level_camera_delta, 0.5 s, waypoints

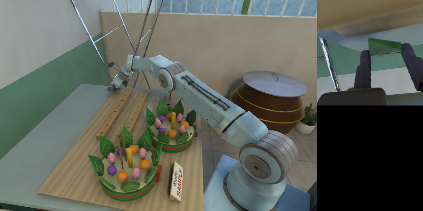R -254 498 935, -63 76 15, -22 1 -98, 42. Base. Camera 547, 0 56 83, 100 -1 0

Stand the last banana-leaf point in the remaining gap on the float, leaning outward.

R492480333502436478496 B500500500
